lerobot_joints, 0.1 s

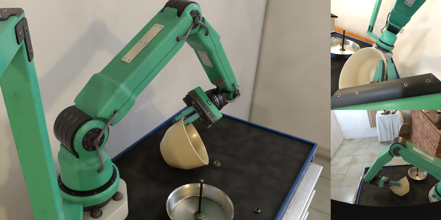R joints -34 52 92 119 -38, 240 162 122, -82 -56 -11, -50 62 61, 9. Camera 72 -578 573, 15 87 -48, 99 -17 1
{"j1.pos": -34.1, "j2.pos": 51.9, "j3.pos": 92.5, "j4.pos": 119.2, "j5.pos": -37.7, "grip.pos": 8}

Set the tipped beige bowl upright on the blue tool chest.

{"j1.pos": -34.4, "j2.pos": 49.3, "j3.pos": 93.6, "j4.pos": 118.1, "j5.pos": -33.4, "grip.pos": 0}
